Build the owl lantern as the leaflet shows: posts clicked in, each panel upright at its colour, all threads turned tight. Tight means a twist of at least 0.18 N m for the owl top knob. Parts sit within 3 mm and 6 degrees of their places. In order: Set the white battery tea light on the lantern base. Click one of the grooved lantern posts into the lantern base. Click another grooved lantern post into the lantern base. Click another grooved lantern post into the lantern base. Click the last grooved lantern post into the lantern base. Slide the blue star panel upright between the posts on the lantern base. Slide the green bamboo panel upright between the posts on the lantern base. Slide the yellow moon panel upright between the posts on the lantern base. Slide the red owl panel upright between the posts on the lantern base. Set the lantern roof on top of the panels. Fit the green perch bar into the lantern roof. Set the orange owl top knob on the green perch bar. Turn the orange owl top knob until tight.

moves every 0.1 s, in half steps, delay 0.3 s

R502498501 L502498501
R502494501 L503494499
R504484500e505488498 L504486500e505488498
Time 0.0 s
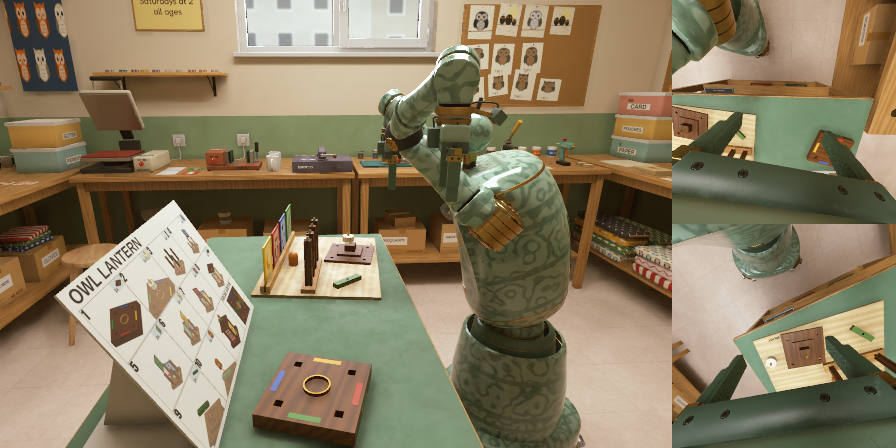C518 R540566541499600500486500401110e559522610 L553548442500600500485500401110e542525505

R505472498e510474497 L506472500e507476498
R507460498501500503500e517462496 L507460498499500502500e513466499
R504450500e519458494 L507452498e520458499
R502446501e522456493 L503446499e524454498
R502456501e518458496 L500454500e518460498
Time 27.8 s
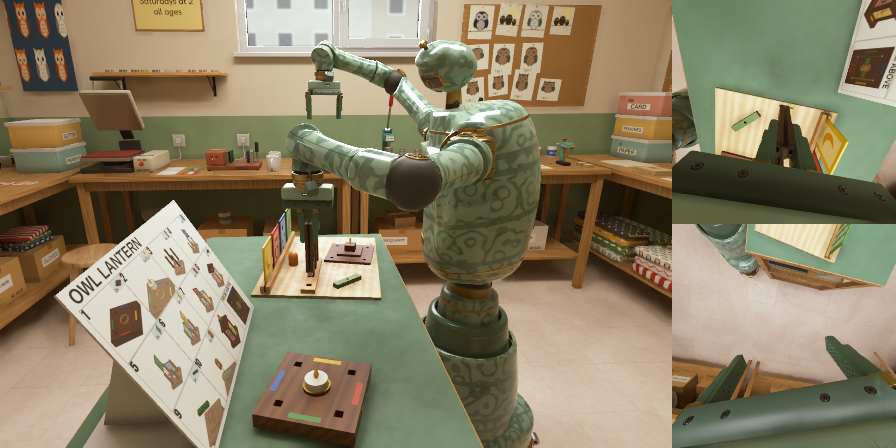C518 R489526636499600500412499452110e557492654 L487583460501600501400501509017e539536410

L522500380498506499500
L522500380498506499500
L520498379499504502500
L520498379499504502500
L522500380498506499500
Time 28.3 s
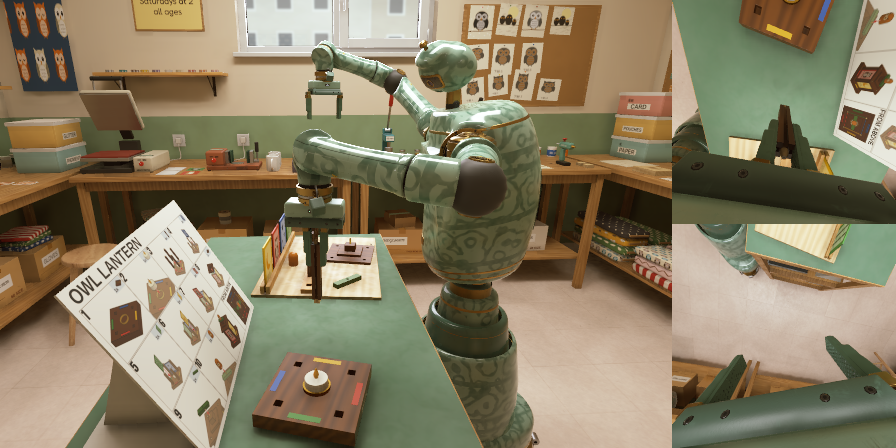C518 R489526636499600499412499452110e557492654 L491583431501600501401501514017e560535403

L521500382498506499500
L519500381497506501500e516504497
L518500383497506501500e505504498
L519502387498504499500e496502499
L516514406498504499500e489500500
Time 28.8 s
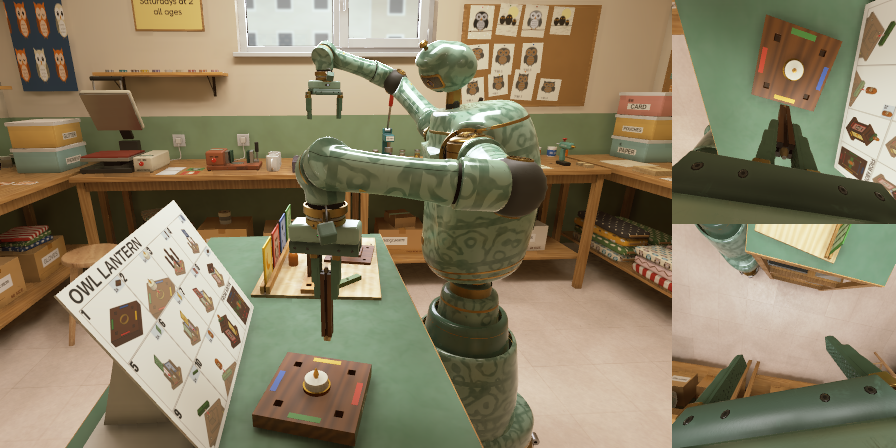C518 R489526636499600500412499452110e557492654 L497583398501600502402500519017e569535401

L512532430e489502500
L504538461497502501500e493504502
L501534485
L499520497
hold
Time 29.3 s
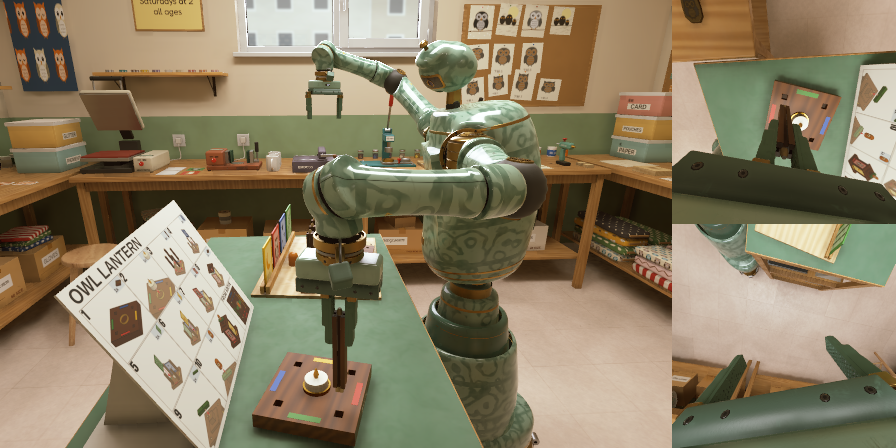C518 R489526636499600500412499452110e557492654 L501587373500600501403500523017e567536401

hold
hold
hold
L499506502
L497514501500502500500
L498518499
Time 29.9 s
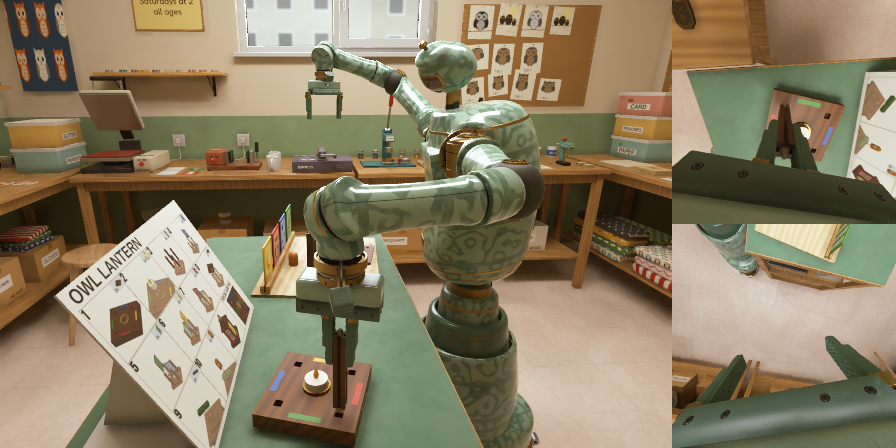C518 R489526636499600500412499452110e557492654 L501591372500600501403500523017e567536401

L500516500
L500516500
L500516500
L500520500
L501526498
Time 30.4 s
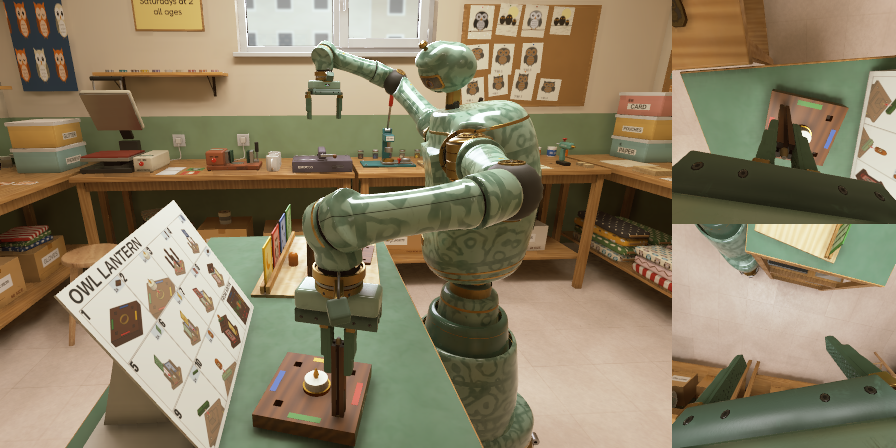C518 R489526637499600500412499452110e557492654 L500595372500600501403500524017e567536401

hold
hold
L500518500
L500512500
L500504500
L502498501
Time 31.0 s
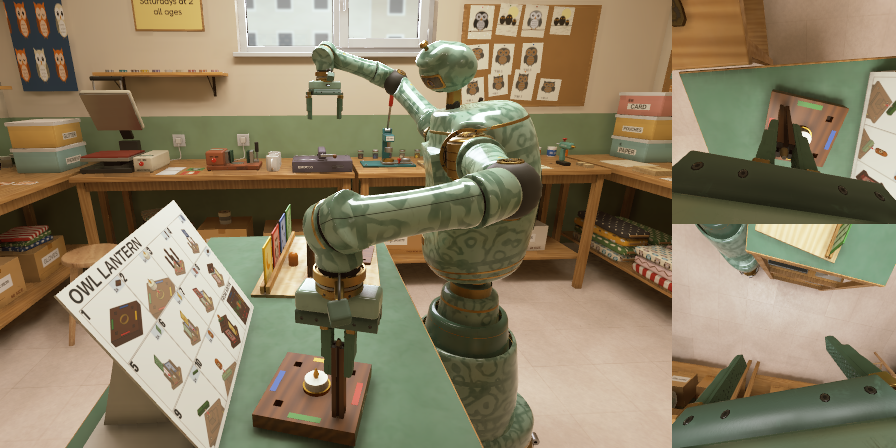C518 R490526637499600499412499452110e557492654 L500596372500600500403500524017e566536401

hold
hold
hold
hold
L499494502
L499492502
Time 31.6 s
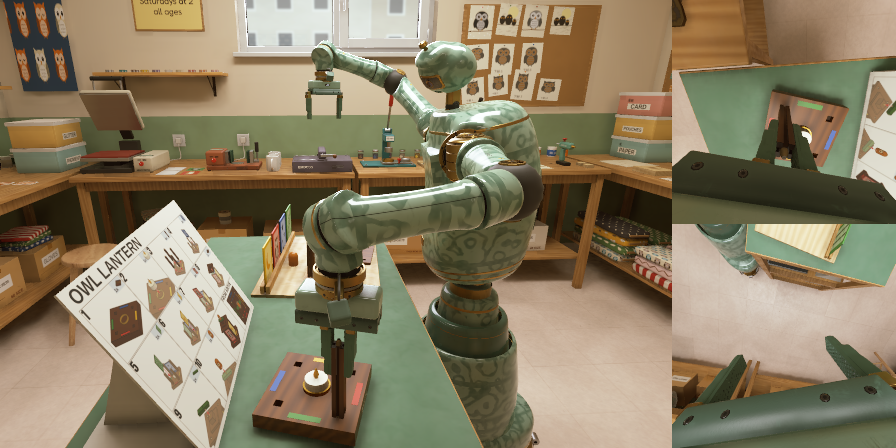C518 R489526636499600500412499452110e557492654 L500596372500600501403500524017e567536401

hold
hold
L502496501
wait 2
L502500501
L502502501502500501517
L501502503
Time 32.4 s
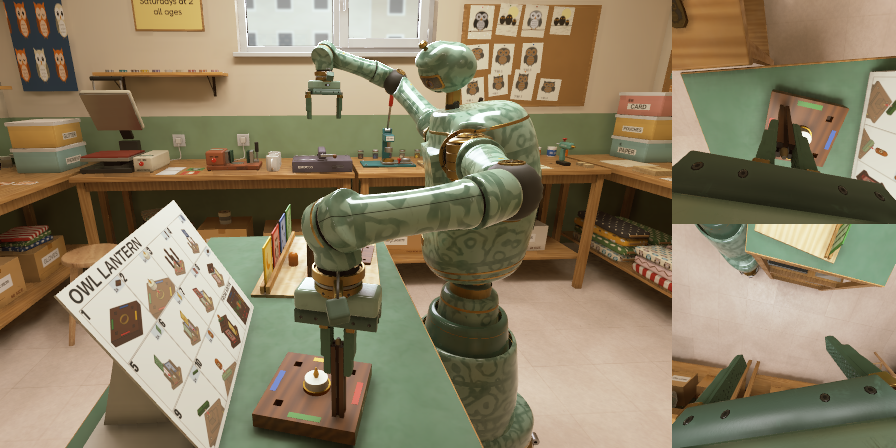C518 R489526636499600500412499452110e557492654 L500595372500600500403500524017e567536401

hold
L500500500
L501496498
L503484499
L502466501
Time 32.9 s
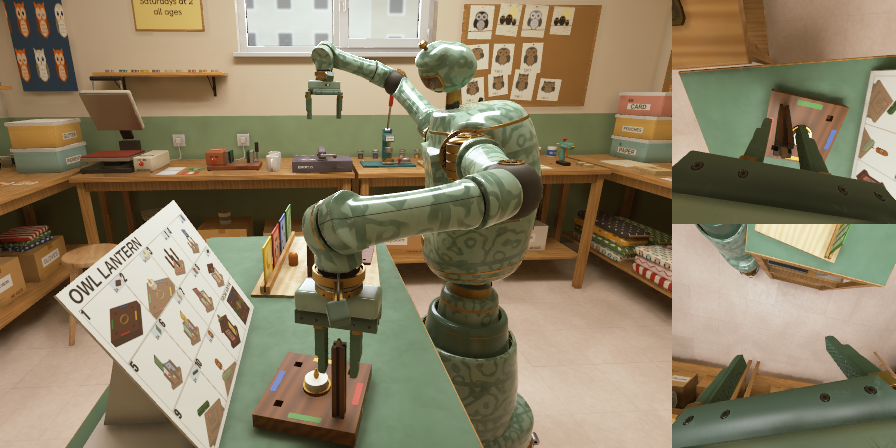C518 R489526636499600500412499452110e557492654 L500596372500600501403500524034e566536401

L500444504
L499432508500498500500
L497444531
L493464557500498500500
L487480585500496500500
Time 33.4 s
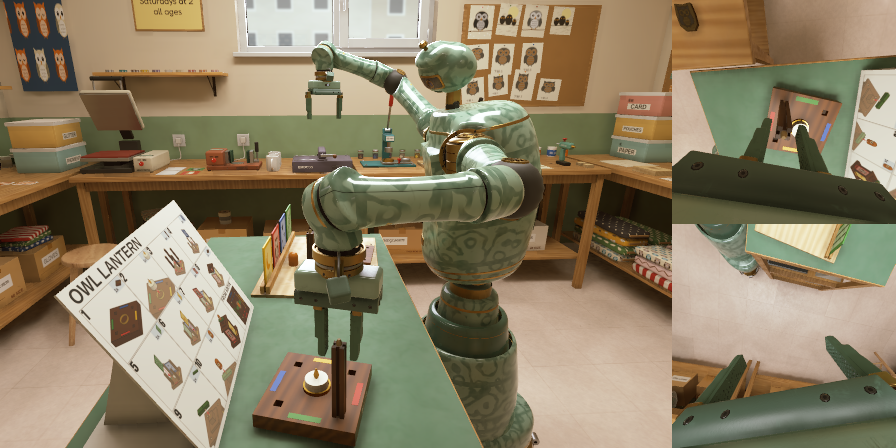C518 R489526636499600500412499452110e557492654 L500583374500600501403500524034e567535401

L483488607500494500500
L484490618
L484490622503496499500
L484490622503494499500
L484490622503494499500
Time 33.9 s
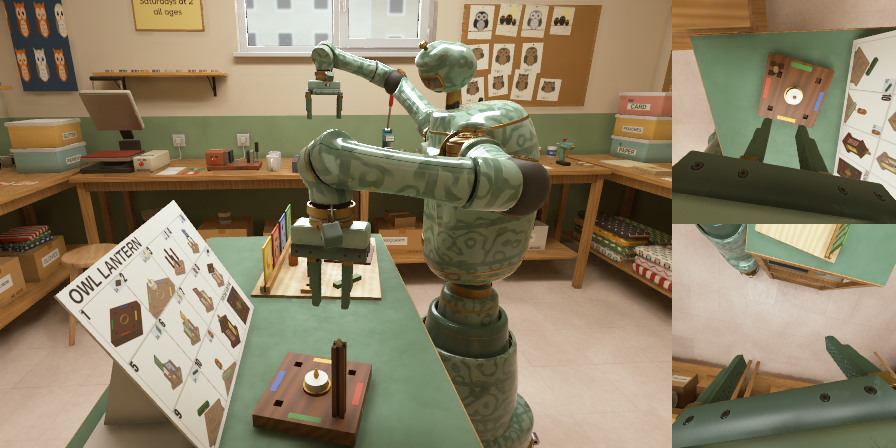C518 R489526636499600500412499452110e557492654 L497578397500600500402500521034e569534401

L484490622503494499500
L483492624502496501500
Re502500501 L483490624502496501500e439494515
L483490624503494499500
L482488621503494499500
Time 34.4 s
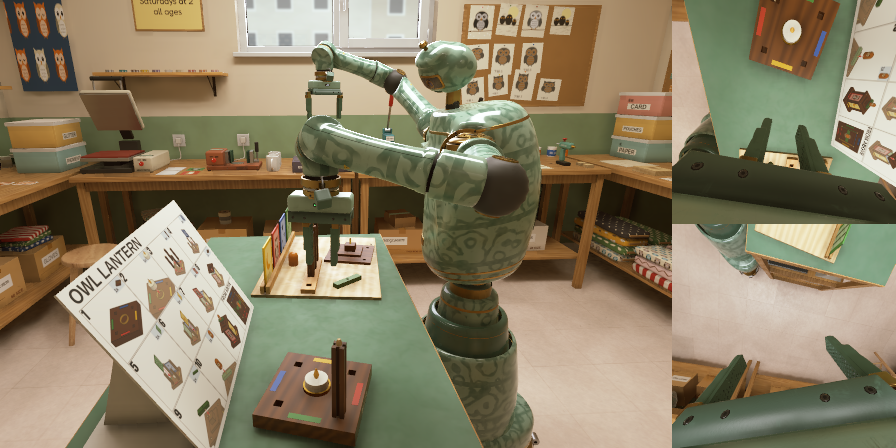C518 R489526636499600500412499452110e557492654 L493576430500600500401500515034e558535403

L483492624503496499500
L483490624502496501500
L484490622502494501500
L485490620
L485494614501496498500
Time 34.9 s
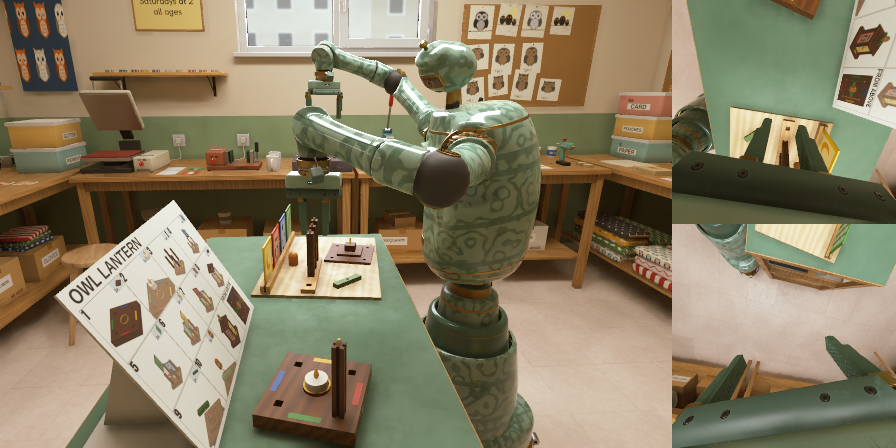C518 R489526636499600500412499452110e557492654 L488573463501600500401501511034e537533411

L487508598500496500500e434500561
L491526576502496501500
L495534543
L499534515
L501520503
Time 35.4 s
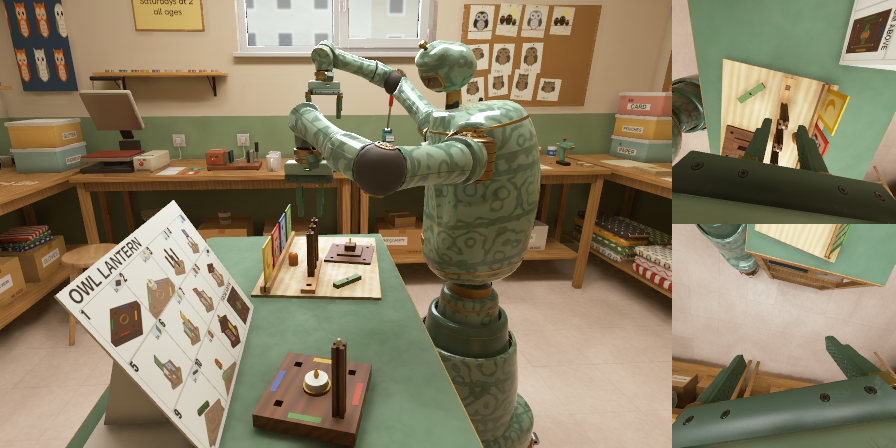C518 R489526637499600500412499452110e557492654 L485574491502600500400502506034e517533428

hold
hold
L500512500
L501526498
L501538498
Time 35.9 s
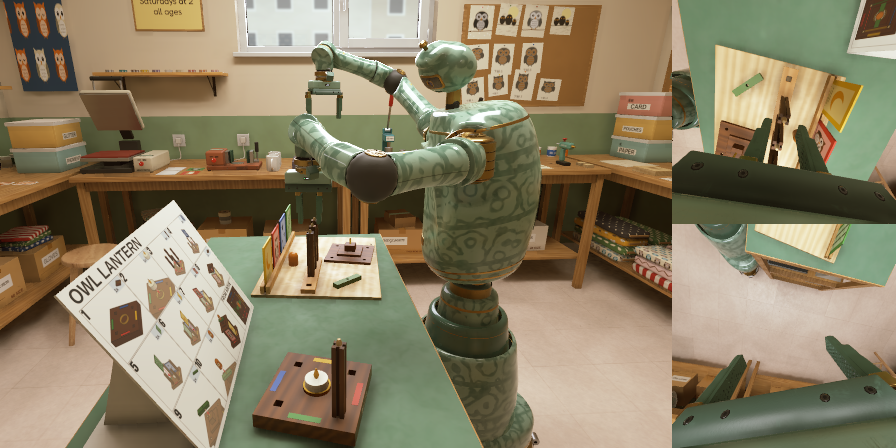C518 R489526637499600500412499452110e557492654 L484579493501600501400501506034e516536429

L500546500
L502550501
L503550499
L501540498
L500530500
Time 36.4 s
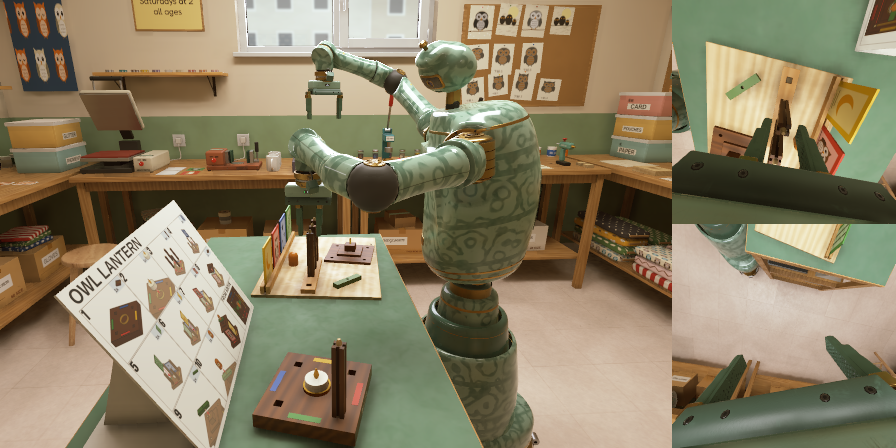C518 R489526637499600500412499452110e557492654 L484590493502600501400502506034e517542428

L500516500
hold
hold
L502498501500500500466
hold
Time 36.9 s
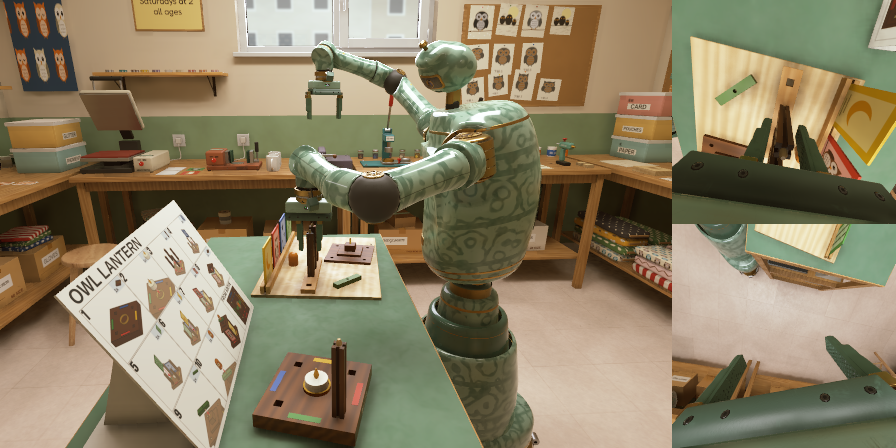C518 R489526636499600500412499452110e557492654 L484597493502600501400502506034e517546428

hold
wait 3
L500482500
L501462498
L502444494
L502436488
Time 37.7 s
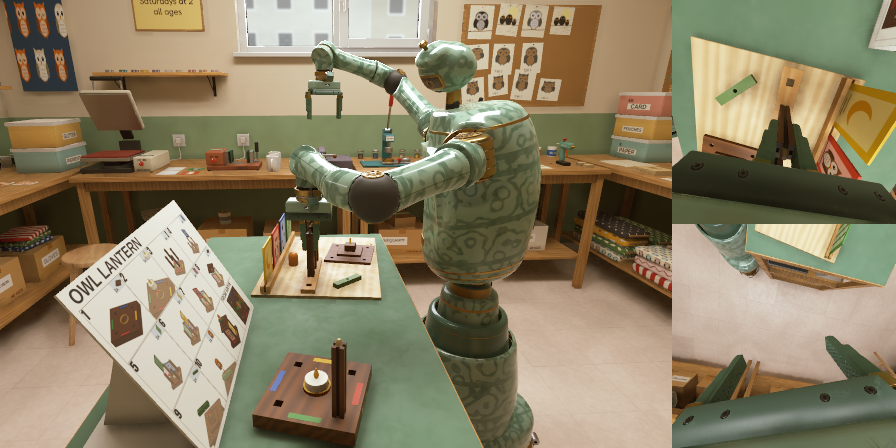C518 R489526636499600500412499452110e557492654 L485597493502600501400502506017e517545428

L500452461
L496478432500502500500
L495494404500504500500
L494502385500506500500
L494504378500506500500
